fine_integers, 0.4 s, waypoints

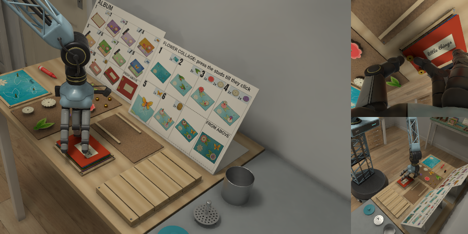R 751 42 872, -2 0 -100, -73 -68 1, 22, tips 0 -25 175, 30 110 168, 0 20 177, -30 110 168. Base. Camera 110 -757 1666, 67 45 -59, 61 -79 10
75093,4208,87171,28750,-12480,-227,2203,0,-2507,17523,3034,11045,16779,0,2026,17704,-3034,11043,16771,0,0,0

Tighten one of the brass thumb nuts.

75175,4099,87279,31409,-433,-100,2374,0,-2555,17518,3034,12284,15868,0,2259,17799,-3034,12282,15860,12,0,-2
